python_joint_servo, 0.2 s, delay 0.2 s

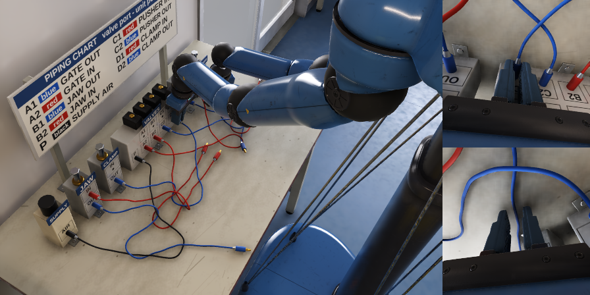R joints -1 15 70 -7 -76 37, 561 -235 17, 17 -12 -98, 57 82 0, 22. L joints -30 39 38 -5 -69 31, 599 -62 51, 17 0 -99, 0 100 0, 12. Torso joints 715. Base. Camera 41 733 1030, 29 -59 -76, -87 -49 4
right.servo_j([-0.018, 0.263, 1.223, -0.129, -1.318, 0.646])
right.gripper.move(0.022)
left.servo_j([-0.522, 0.673, 0.670, -0.089, -1.196, 0.544])
left.gripper.move(0.012)
torso.move(0.715)
base.move(0.000, 0.000, 0.000)

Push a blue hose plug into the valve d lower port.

right.servo_j([-0.018, 0.266, 1.217, -0.129, -1.315, 0.646])
right.gripper.move(0.002)
left.servo_j([-0.521, 0.677, 0.662, -0.101, -1.171, 0.550])
left.gripper.move(0.007)
